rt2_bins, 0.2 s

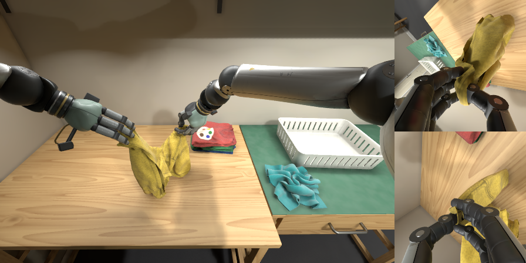R 694 85 230, 29 53 -79, -67 -48 -57, 0, tips 0 -9 143, 23 -5 144, 0 9 149, -23 -6 144. L 522 220 330, 27 -66 -70, 52 71 -47, 0, tips 0 4 142, 23 -3 144, 0 -12 147, -23 -3 144. Base. Head 2 36. Camera 143 5 623, 81 3 -59, 4 -100 0

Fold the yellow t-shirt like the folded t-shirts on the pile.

0 128 128 128 128 128 128 255 128 128 128 128 128 128 128 128 128 128 128 128 128 128 128 128 128 128 255 128 128 128 128 128 128 128 128 128 128 128 128 128 128 128 128 128
